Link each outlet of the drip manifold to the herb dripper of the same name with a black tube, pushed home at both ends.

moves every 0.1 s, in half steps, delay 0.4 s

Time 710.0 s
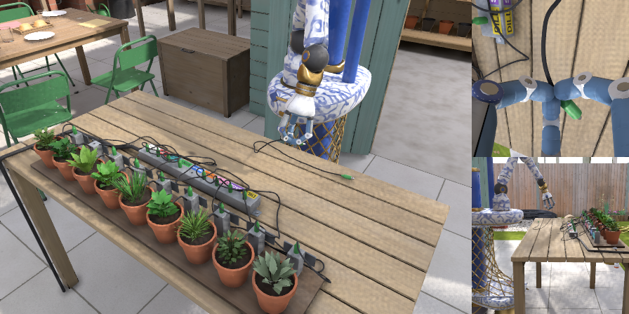C536 R537644471474593473584536541000t500496634i510507633m494505635e562525542

R445500495496488518500
R448498496496488518500e608548435
R428494492495484523500e604572418
R400496491492478533500t500507495m509494493e580604396
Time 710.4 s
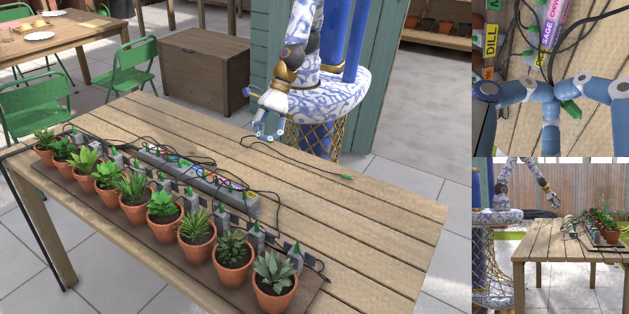C536 R514640470462583460565555553000t500496634i510507633m494504635e565525540

R386502488492476540500m510493492
R384510490493478542500t500508494
R385524491493478542500
R388538492494480543500
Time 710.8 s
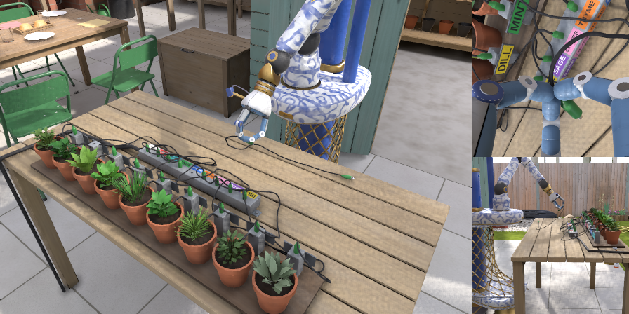C536 R501640470456577454551564558000t500496634i510507633m494504635e581534529

R399556493496484540500
R412574497497486534500
R440572499496492522500
R471556501497498510500
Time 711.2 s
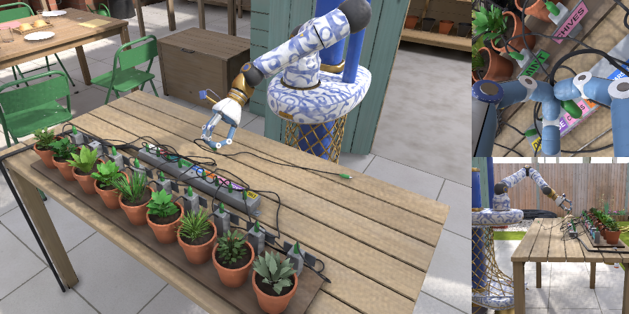C536 R476643467445560442518576562000t500496634i510507633m494504635e584561506

R492532503
Rt500506496i495496497m508494494
Rt500505497i497497498m506495496
R498500501m506495495
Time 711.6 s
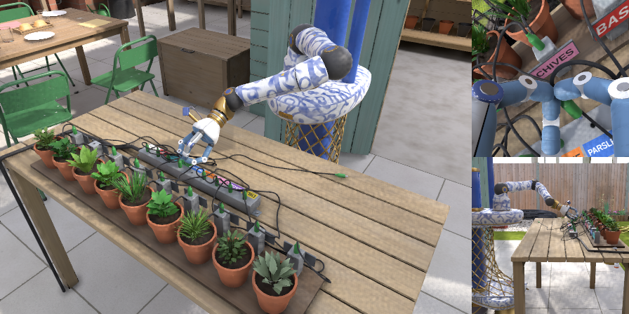C536 R460656466439548437497579562000t500496634i510507633m494505635e573591495

hold
hold
R508502497
R515504497
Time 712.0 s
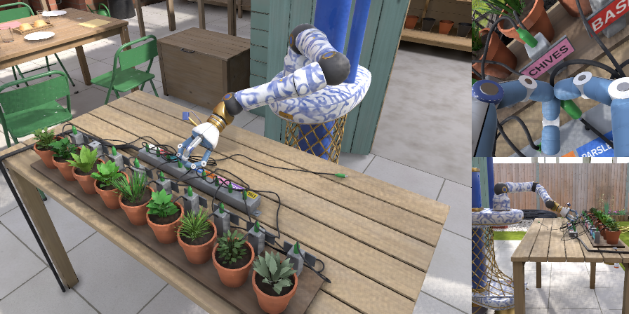C536 R459658466439547436497579561000t500496634i510507633m494504635e572596495

R518508497
R514512500
R508514501
R501514502
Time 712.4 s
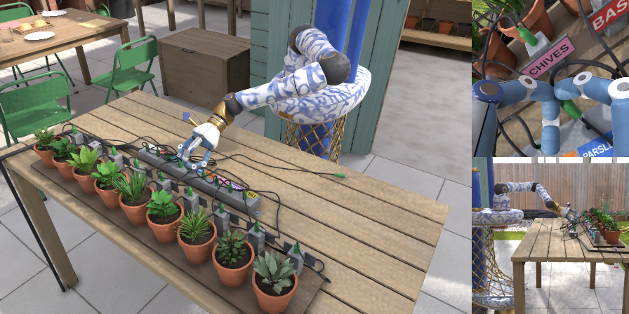C536 R461659466439547437497579561000t500496634i510507633m494504635e573596495

R491508504
R483502510
R478500511
R475500510
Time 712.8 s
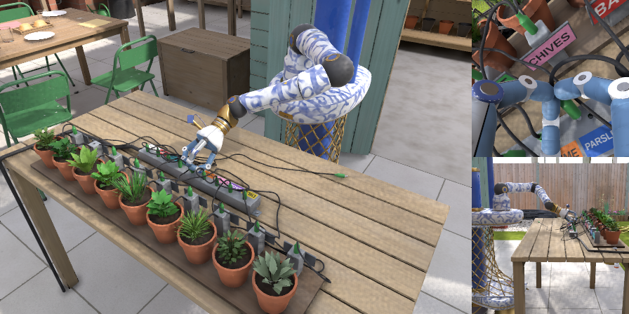C536 R463662466439547437497579561000t500496634i510507633m494504635e575598495

R475500510
R479498508
R486498505
hold
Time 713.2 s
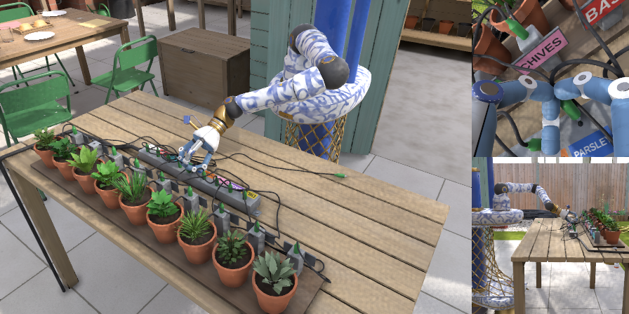C536 R458662468439547437497579561000t500496634i510507633m494504635e570599494

R509498499
R518496494
R523494491
R522492489
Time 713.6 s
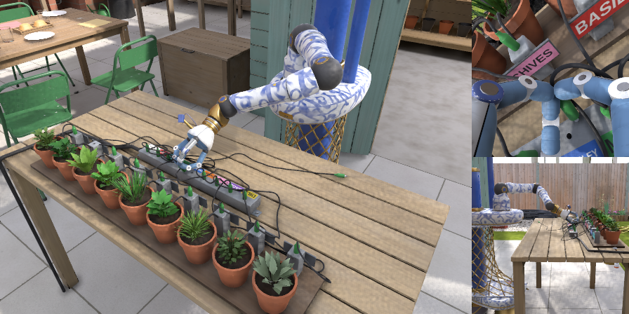C536 R455662469439547437497579561000t500496634i510507633m494504635e567599494

R516490491
R508490494
R502494496
hold
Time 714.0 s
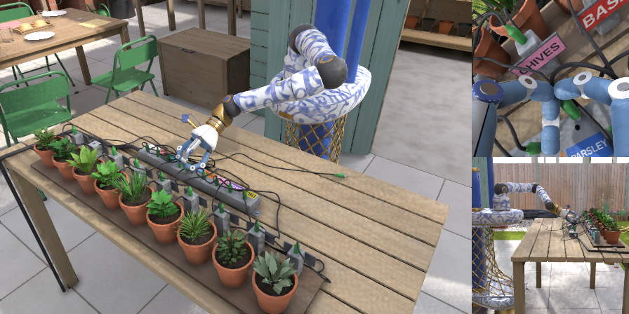C536 R460661467439547436497579561000t500496634i510507633m494504635e572598494

hold
hold
R501500502
R502502506
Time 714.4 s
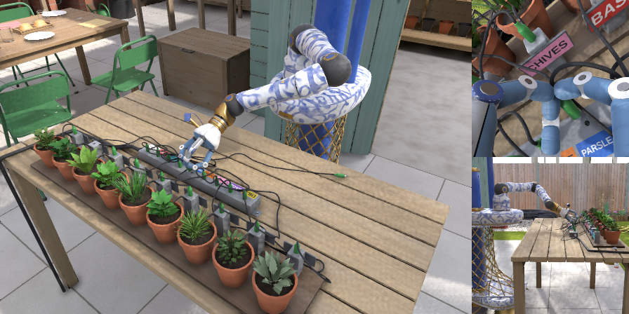C536 R460660466439547437497579561000t500496634i510507633m494504635e573597495

R501504509
R500506510
R500508507
R500510503
R500510500
R502508499
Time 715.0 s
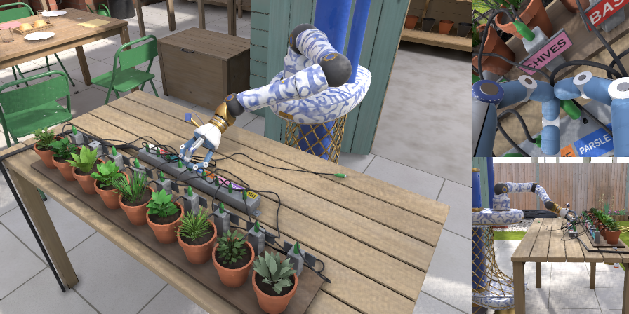C536 R461660467439547437497579561000t500496634i510507633m494504635e573597495

R500508497
R500508497
R500500500t500506496i495497496m508495494
hold
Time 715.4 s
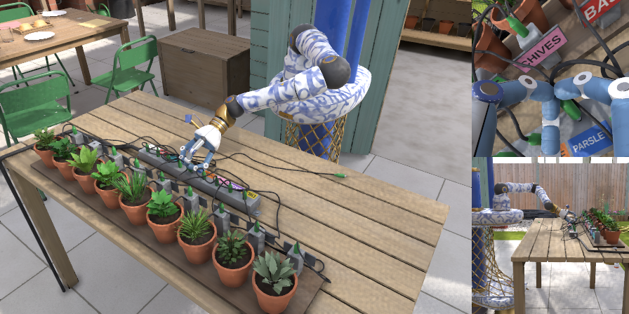C536 R461662468439547437497579561000t500496634i510507633m494504635e573599494

R500498503
hold
hold
hold
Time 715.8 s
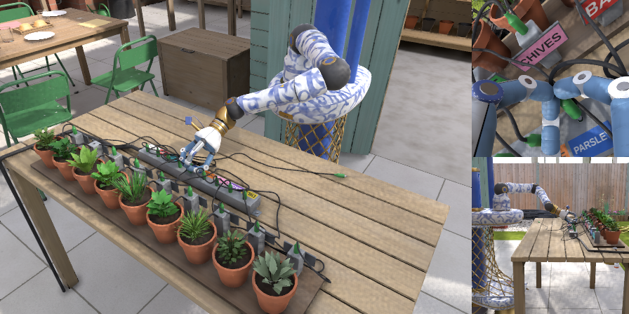C536 R461663468439547437497579561000t500496634i511506633m494505635e573599494

R501502502i496498497m507495495
Rt500505496
hold
Rt500506496i495497496m508495494
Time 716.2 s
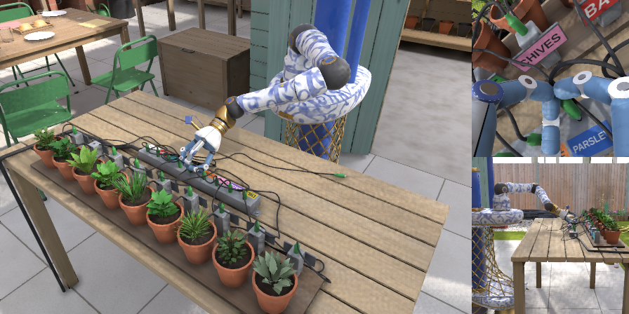C536 R461663468439547437497579561000t500496634i511506633m494504635e573599494

Rt500507495m508494493
Ri494497495m509494493
R501502502502500499500t500508495i493496495m510494492
R501502502510500490500t500507495i494497495m509494493
R504502502520500480500t500506496i495497496m508495494
R503502505527500476500i495498497m507495495
R503500505527500473500t500505496i496498497m506496495
R503500505526500474500
